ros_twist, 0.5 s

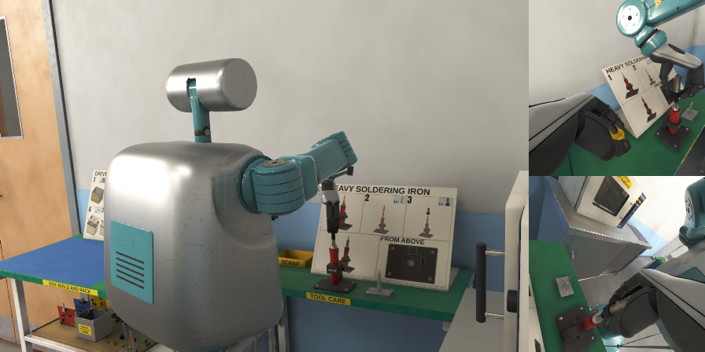R 476 -33 183, 0 0 -100, -72 -69 0, 21, tips 15 26 125, 22 63 126, 4 62 125. L 416 167 199, 7 -50 -86, -100 0 -8, 21, tips 15 -29 124, 21 -65 126, 4 -65 125. Base. Camera -626 -941 586, 67 72 -17, 72 -69 -7

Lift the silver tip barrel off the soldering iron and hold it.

right_twist: {linear: {x: 0.001, y: -0.001, z: 0.116}, angular: {x: 0.00, y: 0.00, z: -0.62}}
right_gripper: {position: 0.006}
right_thumb: {thumb_x: 0.002, thumb_y: -0.001, thumb_z: 0.001}
right_index: {index_x: 0.000, index_y: 0.000, index_z: 0.000}
right_middle: {middle_x: 0.000, middle_y: 0.000, middle_z: 0.000}
left_twist: {linear: {x: 0.000, y: 0.000, z: 0.000}, angular: {x: 0.00, y: 0.00, z: 0.00}}
left_gripper: {position: 0.021}
left_thumb: {thumb_x: 0.000, thumb_y: 0.000, thumb_z: 0.000}
left_index: {index_x: 0.000, index_y: 0.000, index_z: 0.000}
left_middle: {middle_x: 0.000, middle_y: 0.000, middle_z: 0.000}
cmd_vel: {linear: {x: 0.000, y: 0.000}, angular: {z: 0.000}}
